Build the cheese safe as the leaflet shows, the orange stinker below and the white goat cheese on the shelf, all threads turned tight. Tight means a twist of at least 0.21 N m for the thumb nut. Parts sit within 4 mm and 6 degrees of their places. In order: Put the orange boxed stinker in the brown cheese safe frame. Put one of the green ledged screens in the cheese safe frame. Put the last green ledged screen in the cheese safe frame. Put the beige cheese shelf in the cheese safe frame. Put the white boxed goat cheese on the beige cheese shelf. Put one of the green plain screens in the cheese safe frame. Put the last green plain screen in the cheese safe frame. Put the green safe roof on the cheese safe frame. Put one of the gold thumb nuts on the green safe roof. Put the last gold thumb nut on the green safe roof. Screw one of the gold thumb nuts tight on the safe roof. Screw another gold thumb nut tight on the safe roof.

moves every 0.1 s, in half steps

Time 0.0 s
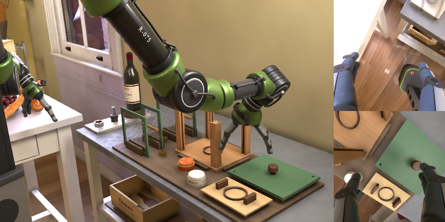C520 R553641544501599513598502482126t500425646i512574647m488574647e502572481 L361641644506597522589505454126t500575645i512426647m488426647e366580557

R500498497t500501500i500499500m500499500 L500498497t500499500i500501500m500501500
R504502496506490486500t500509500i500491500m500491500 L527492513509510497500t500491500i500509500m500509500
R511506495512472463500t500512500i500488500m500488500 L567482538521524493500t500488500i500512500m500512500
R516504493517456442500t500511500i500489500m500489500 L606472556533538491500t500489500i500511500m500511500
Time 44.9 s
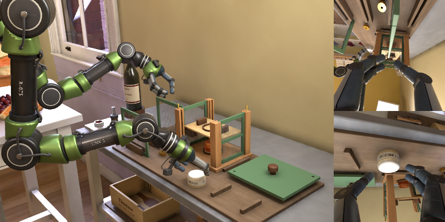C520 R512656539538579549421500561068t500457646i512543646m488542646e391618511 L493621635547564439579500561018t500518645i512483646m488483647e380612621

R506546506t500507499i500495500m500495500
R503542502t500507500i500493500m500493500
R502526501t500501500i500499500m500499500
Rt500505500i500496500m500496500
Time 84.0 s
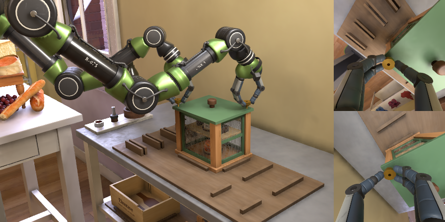C520 R561617583498599510403500475019t500480645i512517646m488517646e471592541 L503617598500600500597500476019t500519645i512483646m488482646e407598603

L497510501
L497508501
hold
L496502500
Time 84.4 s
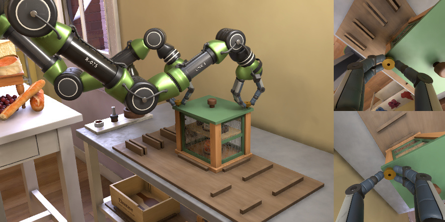C520 R561618583498599510403500475019t500480645i512517646m488517646e471592541 L503618598500600500597500476019t500519645i512483646m488482646e407598603

hold
hold
R495498501500544500500t500508498 L496498500500520500500
R493498500500590500500 L496498500500542500500t500494498m500506498
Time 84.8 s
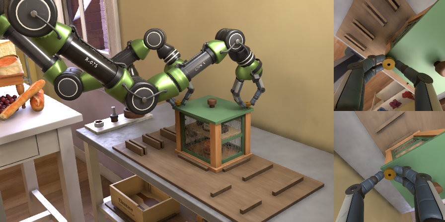C520 R561618583498599510401500486019t500480645i512517646m488517646e471592541 L503618598500600500596500472019t500519645i512483646m488483646e407598604

R493498500500626500500t500509497i500493497m500494498 L496498502500574500500
R495496501498640499500t500509497i500494498 L496498502500596500500t500494499m500505499
R493496503498644499500 L496498502498612499500
R493496503498646499500 L496498500498618499500i500505498
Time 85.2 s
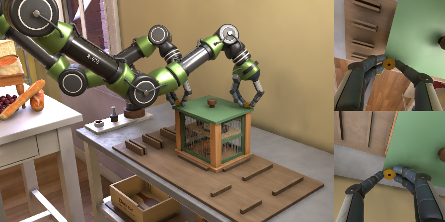C520 R561618583505599509420499560019t500480645i512516646m488516646e471589547 L503618598499600501568501426019t500520646i512484646m488483647e410596607

R493496503498646499500t500508498m500496499 L497498501498620499500t500494498m500504499
R493496503497634498500t500506498i500496499m500497499 L496498500499614497500t500496499i500503499m500503499
R496498500498564496500t500502500i500499500m500499500 L493498500502590485500t500499500i500501500m500501500
R497500498501480494500t500499500i500501500m500501500 L491498499502554473500t500501500i500499500m500499500
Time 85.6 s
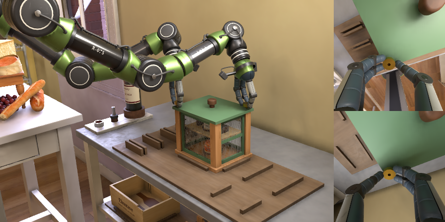C520 R561618583511599504468500595020t500479645i512517646m488516646e476579554 L503618598504600501514500401020t500520646i512483646m488483647e416590609

R497502498503408495500t500498500i500502500m500502500 L492500498504484474500t500502500i500498500m500498500
R498500496502370497500t500497500i500503500m500504500 L495500497505420484500t500503500i500497500m500496500
R499500497501354498500i500503500 L499498497503374495500t500504500i500496500m500496500
R501498498501348498500t500501500i500501501m500502501 L501498498501354498500t500499500i500499501m500501500
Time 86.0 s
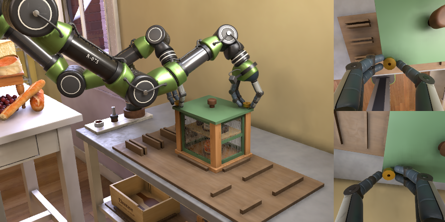C520 R561618583505599512414499551027t500476646i512520646m488520646e471589548 L502618598511599508553501415027t500524646i512480646m488479647e408597607

R503498499502348497500t500505499i500497500m500498500 L501498498501348498500t500493498i500504499m500506499
R503496499502362497500t500509497i500493498m500494498 L501498498499360497500t500487496i500508498m500510497
R501496498502442497500t500513495i500490497m500490497 L501496498500422496500t500498500i500501500m500501500
R497496501502534497500i500491497 L497496501500496496500t500495498i500502499m500503499
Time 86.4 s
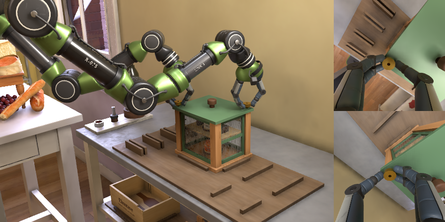C520 R562619583498599513400499492020t500481644i512518646m488517645e471593541 L503619598504599513594501466021t500520645i512481646m488482647e405600601

R495494501501608498500t500508498i500492498 L495496501501570498500t500492497i500507498m500507498
R493494503501640498500t500506499i500494498m500495499 L493498503500616500500t500491497i500509497m500509497
R493494503498650499500t500507498i500494498m500494499 L493496503500640500500t500490497
R493496503497654498500t500510497i500493498 L495496504498650499500
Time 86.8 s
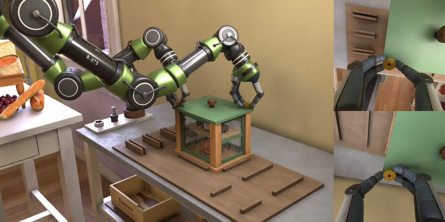C520 R561619583507599512422498563019t500480645i512516646m488516646e470590546 L502619598510599509558502418019t500520645i512483646m488484646e406599605

R495496504497654498500t500511496m500493498 L495496504497654498500t500491497m500506498
R495494501497640498500t500508497i500495498m500495498 L496496502497642498500t500493498i500505499m500505499
R497494501497560498500t500503499i500498499m500499499 L497496501496582500500t500498500i500502500m500502500
R498494499498468499500t500499500i500501500m500501500 L497496501497506501500t500501500i500499500m500499500
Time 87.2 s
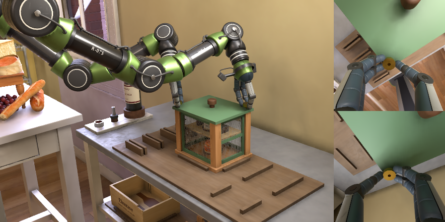C520 R561619583513599504472500596020t500479645i512517646m488516646e476580554 L502619598514599500494500400020t500520645i512483646m488483646e413592609

R498496499500394500500t500498500i500502500m500503500 L498496499500432500500t500502500i500498500m500498500
R498496496500366500500t500497500i500504500m500504500 L498498496500390500500t500503500i500496500m500496500
R498496496499384497500 L498496496498392499500
R499496497499412497500i500502500 L498498499498414499500
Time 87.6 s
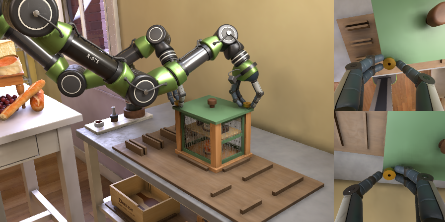C520 R561618583507599512419499558027t500476645i512520646m488520646e471589548 L502618598512599507546500411027t500523645i512479646m488480646e409597607

R500498500499436497500t500501500i500503500m500503500 L498498499499436497500i500498500m500497500
R499498502499446497500t500500501m500503500 L499500502501446498500i500498500
R497498501501450498500m500503501 L498498499501450498500i500498500
R496498500500444500500t500503500i500497500m500498501 L498498499500446500500t500496500i500504500m500504500
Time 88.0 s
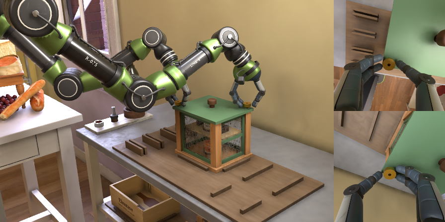C520 R562618583504599513404500529030t500476646i512523646m488523646e469592545 L503618598509599510572500431029t500524645i512477646m488478647e406599605

R497498498500418500500t500505500m500497501 L497498498500418500500t500495500
R498496499500402500500m500496501 L498498499500398500500
R498498499501458498500t500501500i500501501m500499500 L498498499501436498500t500497499m500502499
R497498501501538498500t500505498i500498500m500498499 L497498501501500498500t500494497i500503498m500504498
